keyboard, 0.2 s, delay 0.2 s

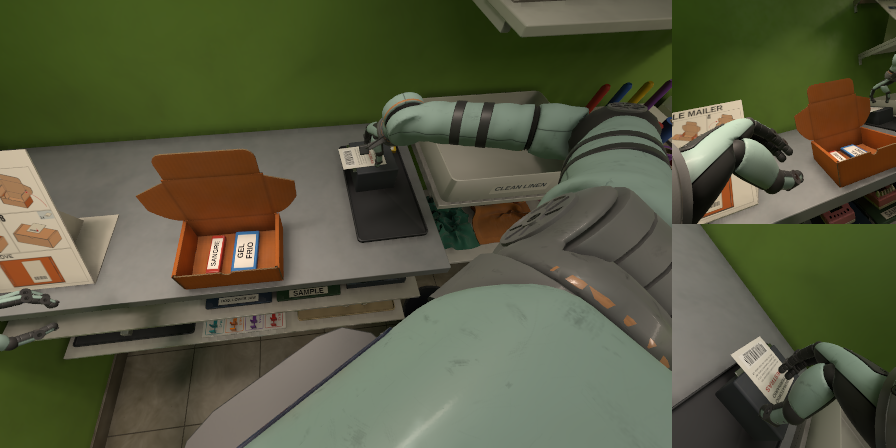R 94 519 546, 2 100 3, -26 -2 97, 46, tips 12 10 104, 18 68 105, 3 69 105. L -448 474 139, 58 71 41, 19 37 -91, 22, tips 13 -22 105, 18 -56 105, 4 -57 105. Base. Head -35 56. Camera 1525, 0 83 55, 100 -1 0

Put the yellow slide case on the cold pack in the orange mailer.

R> d24 f1 w38 k1 e7 j1 L> x1
